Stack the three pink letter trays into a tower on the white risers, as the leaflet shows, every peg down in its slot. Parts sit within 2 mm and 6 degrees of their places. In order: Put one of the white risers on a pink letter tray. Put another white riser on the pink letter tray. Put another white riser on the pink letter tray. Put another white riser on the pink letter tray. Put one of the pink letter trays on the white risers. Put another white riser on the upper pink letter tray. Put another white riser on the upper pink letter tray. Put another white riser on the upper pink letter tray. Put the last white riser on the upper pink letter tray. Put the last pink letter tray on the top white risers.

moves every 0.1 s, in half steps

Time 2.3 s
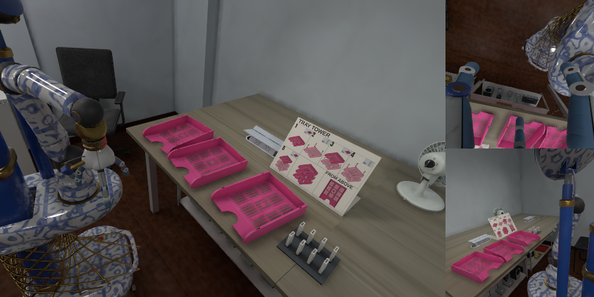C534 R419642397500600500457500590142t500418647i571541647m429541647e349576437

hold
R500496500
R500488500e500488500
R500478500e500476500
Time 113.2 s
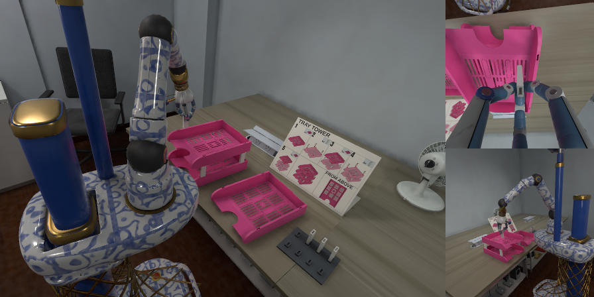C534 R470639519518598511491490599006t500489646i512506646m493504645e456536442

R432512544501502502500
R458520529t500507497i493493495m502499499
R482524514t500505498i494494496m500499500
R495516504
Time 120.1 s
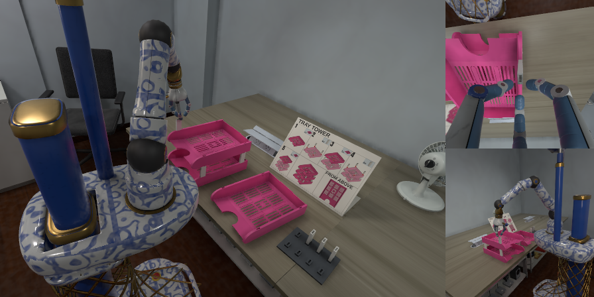C534 R463639525516598509493492599025t500479647i518510646m483510646e454540448

R512454493
R535472481499500498500
R562490463501498497500
R587506448
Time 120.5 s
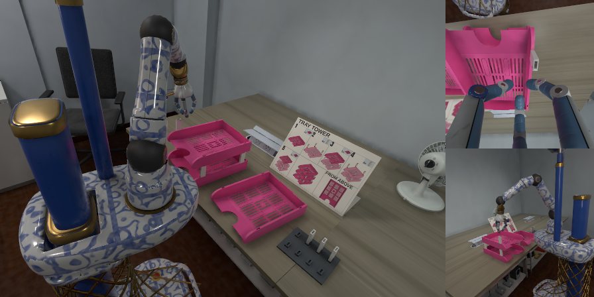C534 R473635519517598509492492599026t500479647i519511647m483510646e457536442

R602518437501498497500
R609524434501498497500
R612526431503496497500
R613528428503496497500
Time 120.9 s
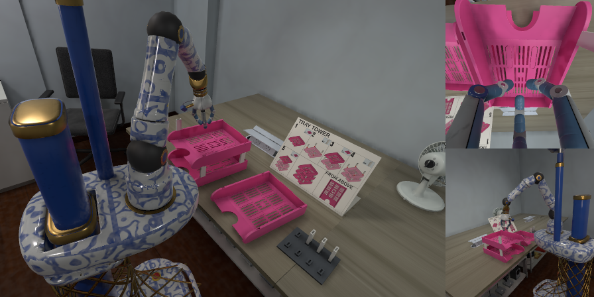C534 R496640505518598512490490599026t500479647i519511647m483510646e464533435

R611528425
R609528424501498497500
R609528424503496497500
R608528422502496495500
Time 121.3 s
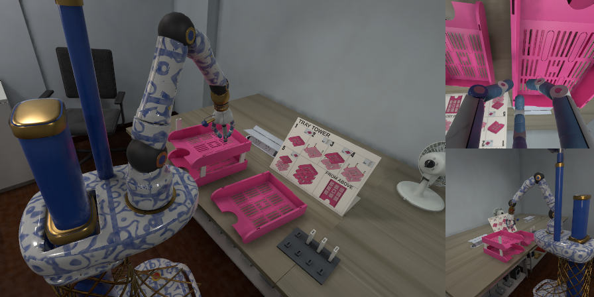C534 R519646488519597514487489599026t500479647i519511647m483510646e472532430

R605528419e539504485
R602528418501498497500e546506485
R601528416503496497500
R600528412503496497500
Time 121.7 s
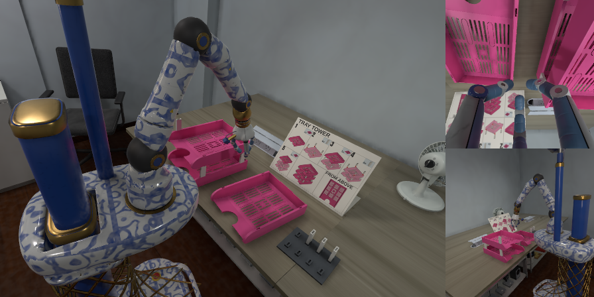C534 R538651473521597515485488598026t500479647i519511647m483510646e482533426

R597528411503498497500
R596526409503498497500
R595528406503496497500
R591528403503496497500
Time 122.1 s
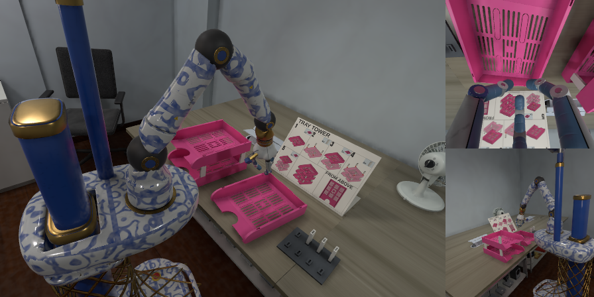C534 R560658451522596518482486597026t500479647i519511647m483510646e497537416

R590528404503498497500
R589528402503498497500
R588528400503496497500
R585528397502496495500
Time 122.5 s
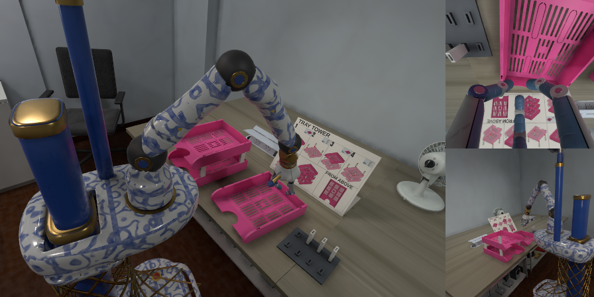C534 R577664433523595520480485597026t500479647i519511647m483510646e510545402

R582528396502498495500
R581528399503498497500
R580528401503498497500e541556437
R567526413503498497500e533552449
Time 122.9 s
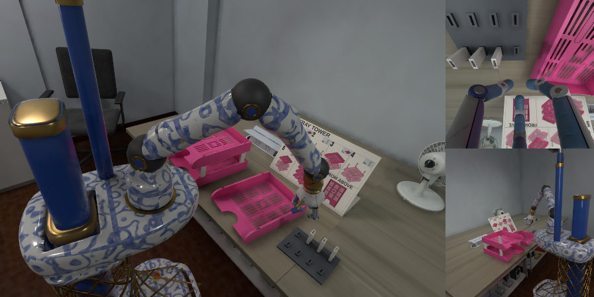C534 R596670409524594522477483596026t500479647i519511647m483510646e520556387

R553524430
R535526455
R520528474501500497500
R507518491
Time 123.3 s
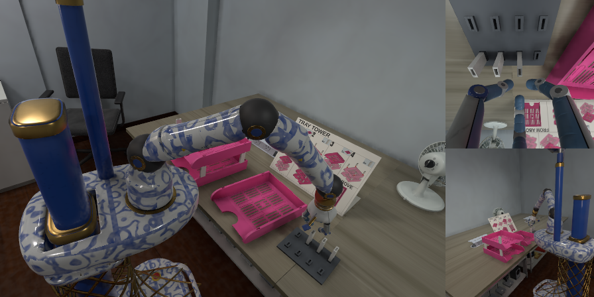C534 R603676400525594524476482596026t500479647i519511647m483510646e525565380

R501506497499500498500
hold
hold
hold
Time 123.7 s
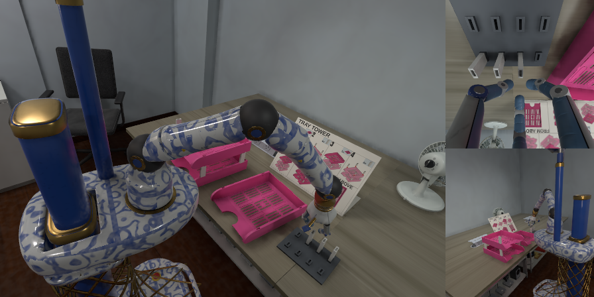C534 R603676400525594523476483596026t500479647i519511647m483510646e525565380

R499512503
R497524503497500499500
R498534501
R498538501
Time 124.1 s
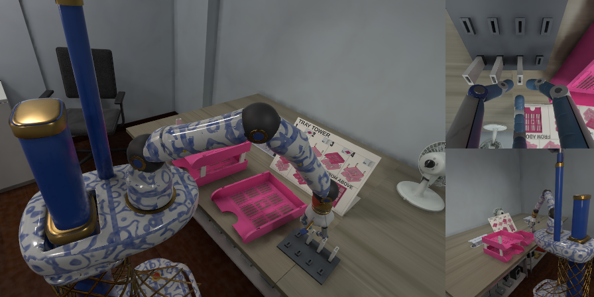C534 R602682400525594522476484596026t500479647i519511647m483510646e527567381

R500536500
R500528500t500503500i497498500m502499501
R500518500t500506500i492496500m507496501
R500508500i495497500m506497500
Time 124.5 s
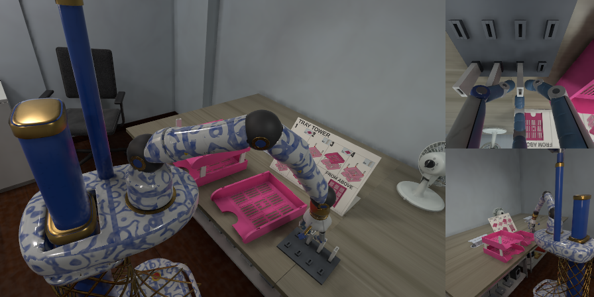C534 R602687400525594522476484596021t500482647i516509647m484509647e529571380

Rt500506500i494497500m506497500
Rt500506499i496497499m504498499
Rt500504498i494497497m505497497
Rt500506497i491494495m508495495
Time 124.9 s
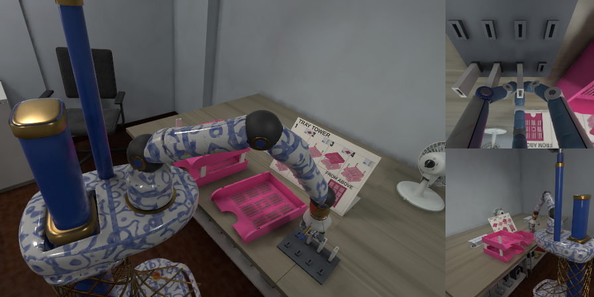C534 R602687400526594522476484596009t500487647i511507647m490506646e529572380

Rt500506497i490493494m509495495
Rt500505497i492494495m506497497
R500496500t500504498i494495497m504499499
R500488500
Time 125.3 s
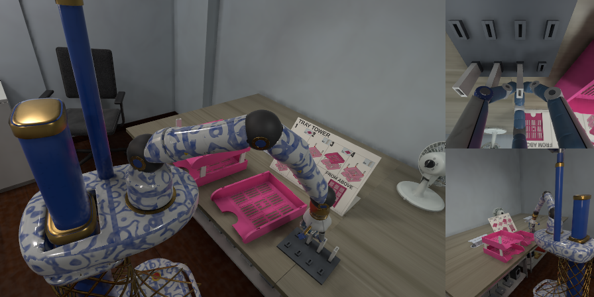C534 R602687400525594522476484596007t500487646i510507647m492504646e529571380

R500478500
R500464500m504498498
R499452503
R493450509
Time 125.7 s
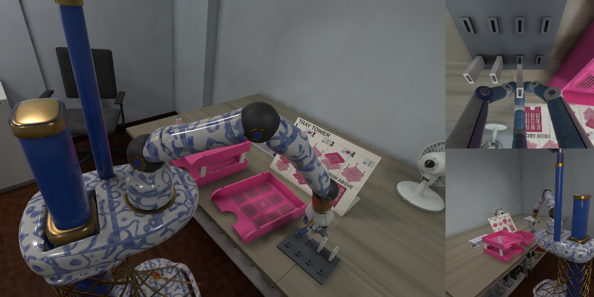C534 R602679401526594522476484596007t500487646i511506647m492504646e526567381

R486454523
R472456551500502500500
R455456578
R443458596501502502500i494494496
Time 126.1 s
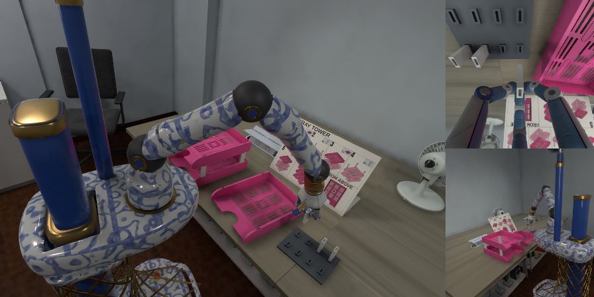C534 R595669413526594522477484596007t500487646i511506647m492504646e521557387

R440460604499502503500
R437462607499502503500
R435462608499502503500t500505498
R436462605499502503500t500504498
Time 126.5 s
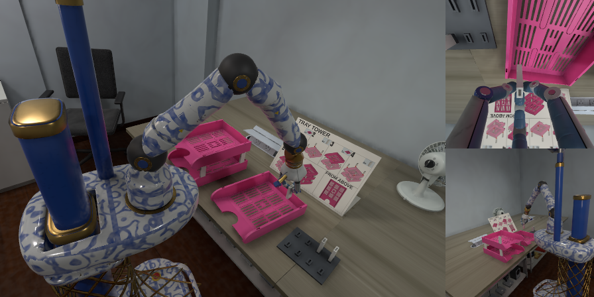C534 R581661435526594521479485597007t500487646i511506647m492504646e512546401

R436464605499502503500t500505498
R437464607501502502500i495494496
R437462607501502502500i494494496
R436462605499502503500t500506497i493494495m505498497e445480565
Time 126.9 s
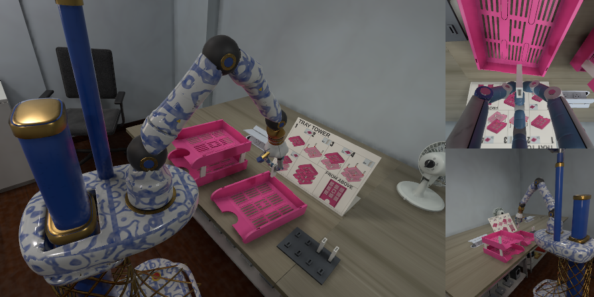C534 R570654455526594520481484597007t500487646i511506646m492504645e502540415

R436462605499502503500t500505497i494495496m503499498
R437462607499502503500t500505498
R437464607499502503500
R435468608500502500500
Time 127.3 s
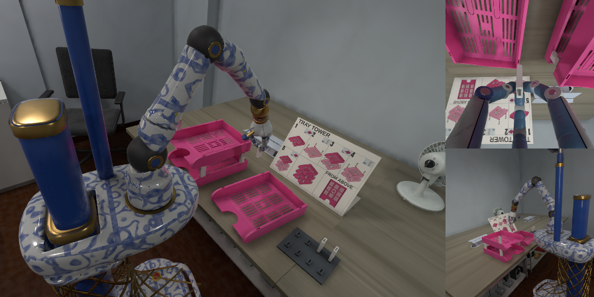C534 R555646481525595519483485597007t500487646i511506646m492504645e491537427

R433472609500502500500
R435476608501502502500
R436480610499502503500
R434484610
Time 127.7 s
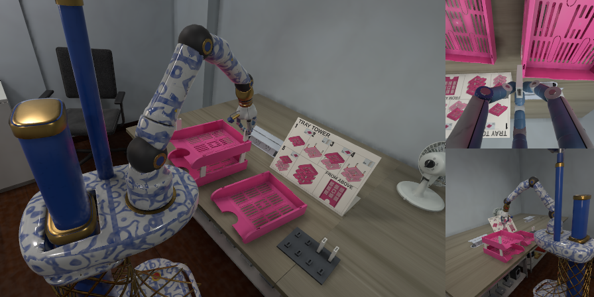C534 R543641501524595518485485598007t500487646i511506646m492504645e484539437

R432488611500502500500
R433492609501504502500
R433496609
R434498610500502500500t500505497i494493496
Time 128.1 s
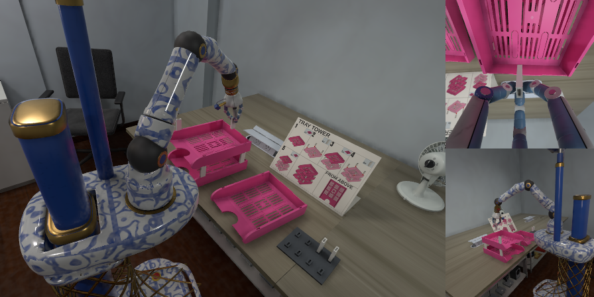C534 R529639525524596517487486598007t500487646i511506646m492504645e479545450

R433500609500502500500t500506497i493493496m503498499
R436502605i494493496m502499499e472558566
R442504598503502501500i493493495m503498498
R450506582t500507497i492492495m504497498
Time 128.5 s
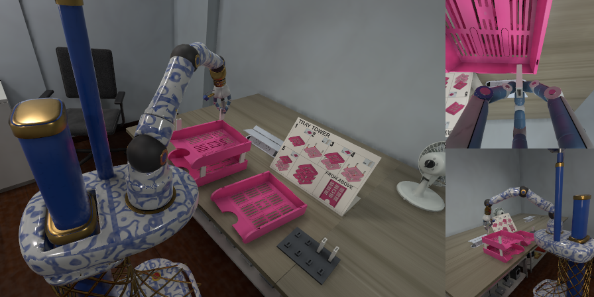C534 R514640549523596516489486598007t500487646i511506646m492504645e474558464

R461512562m505497497
R477520538502500499500
R488524518t501506497i493493496m503499499
R498516505i494494496m501499499
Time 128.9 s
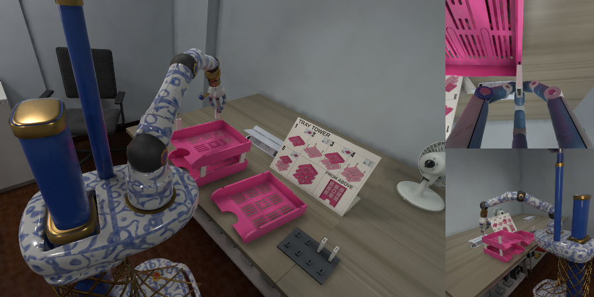C534 R510644557524596516490486598006t500487646i511505646m493504645e472567470

Rt501505497m501500500
hold
hold
hold
R500506500499504503500
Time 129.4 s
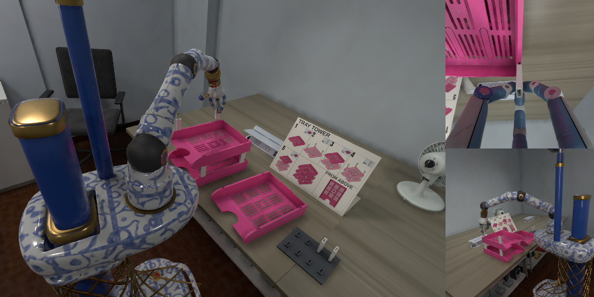C534 R510644557524596517489485598007t500487646i511506646m492504646e472567470

R500514500497508503500
R502518499
R500516500t501506498m502498499
R500512500
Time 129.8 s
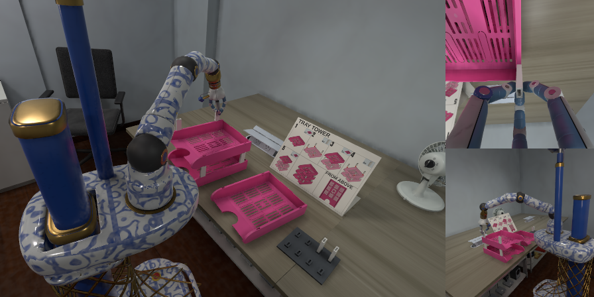C534 R510647557523596515493486599007t500487646i511506646m492504646e472570472

hold
R502502499
hold
hold
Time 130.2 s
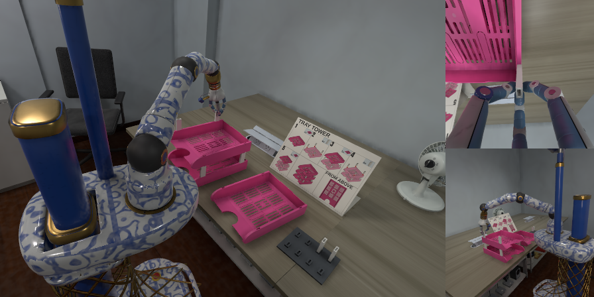C534 R510648557523596515493486599007t500487646i511506646m492504646e472570472

hold
R500500500t500503498i497497498m501499499
Rt500499500i499500500m501500500
Ri501500500m499501500
Rt500498500i502501500m498501500
Rt500498500m497501500
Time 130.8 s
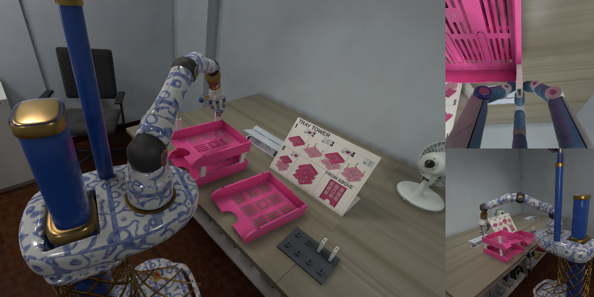C534 R510648557523596515493486599009t500486646i512507647m492505646e472570472

Rt500497500i503501500m497502500
R500498500t500494500i505503500m492505501
R500488500t500495500i505503500
R500476500
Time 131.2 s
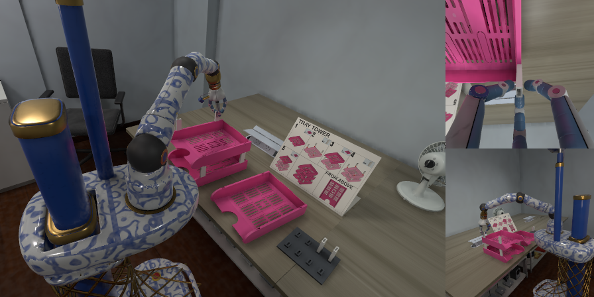C534 R510648557523596515493487599021t500480646i516509646m485508646e472570472

R500460500
R499444498
R505446491m499501500
R513458479
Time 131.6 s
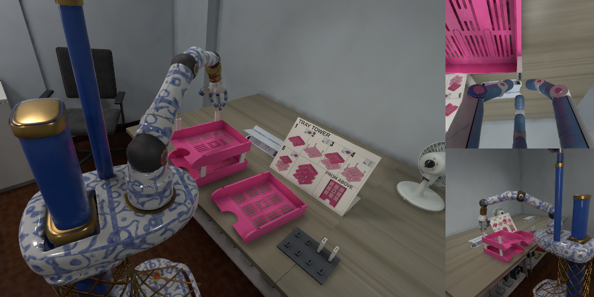C534 R510639557523596515493486599025t500479646i518510646m483510647e472566470

R531478454
R547496426500498500500
R561510403500496500500
R567518391498496501500
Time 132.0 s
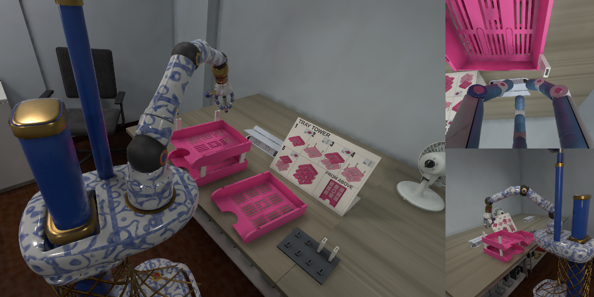C534 R520636542523596516491486599026t500479646i518510646m482511647e475554460

R569524386
R569526386498498501500
R572526387498496501500
R572526387
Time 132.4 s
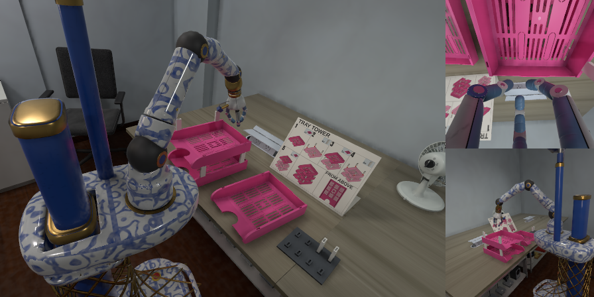C534 R534642518522596516489486598026t500479646i518510646m482511647e481544447

R572528387498498501500
R570528388500498500500
R570526388500496500500
R569528386
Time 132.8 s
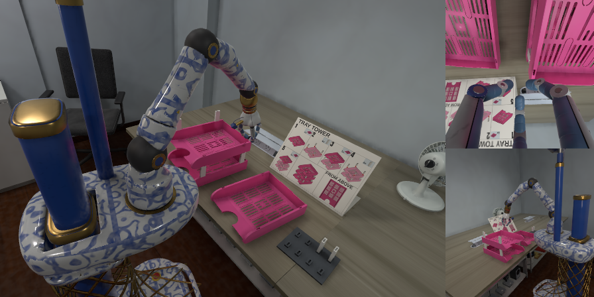C534 R549648494522596517487486598026t500479646i518510646m482511647e489541436

R571528385498498501500
R571528385498498501500e541504454
R572526387500496500500e545508453
R570526388500496500500
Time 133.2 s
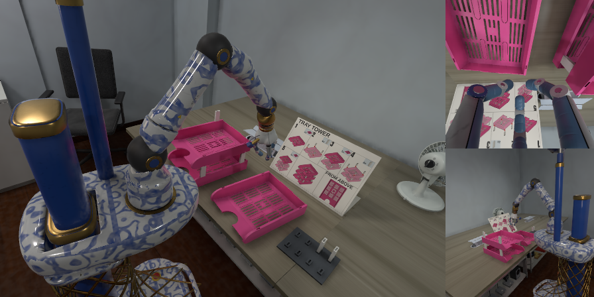C534 R563654470521596517484487598026t500479646i518510646m482511647e498541425

R569528386
R569528386500498500500
R570526388500496500500
R570528388500496500500
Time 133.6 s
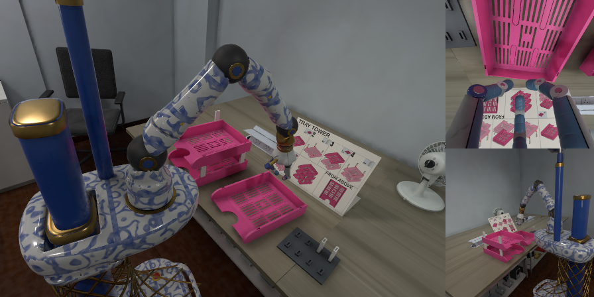C534 R578660446520597517482487597026t500479646i518510646m482511647e509545412

R570528388
R569528386499498498500
R569528386499496498500
R569528386
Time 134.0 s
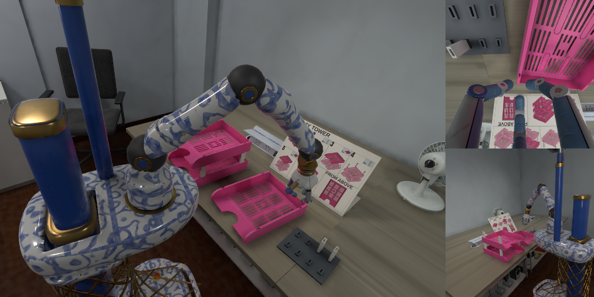C534 R590665424519597517480487597026t500479646i518510646m482511647e519553398

R568528389500498500500
R565528392500498500500
R556526407499498498500
R546524424499498498500
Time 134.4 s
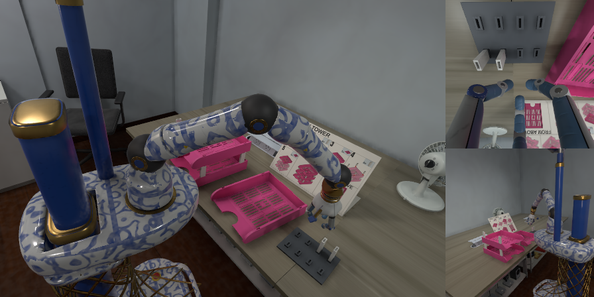C534 R606672399518597518478487597026t500479646i518510646m482511647e527566385

R530524453
R517526473
R507518491499500498500
R501508497
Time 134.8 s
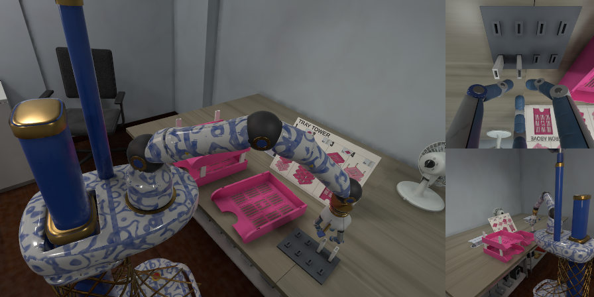C534 R610676392518597518477487596026t500479646i518510646m482511647e530573382

hold
hold
hold
R500510500499500498500
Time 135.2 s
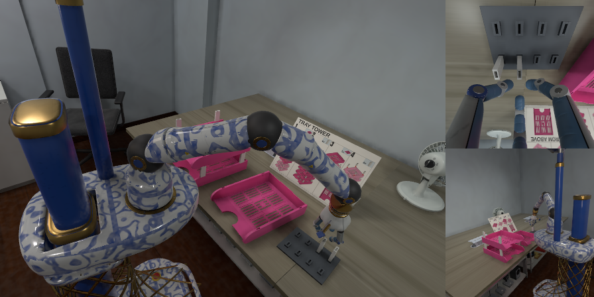C534 R610677392519597517477487596026t500479646i518510646m482511647e530573382

R500520500
R500532500
R502538499
R500538500
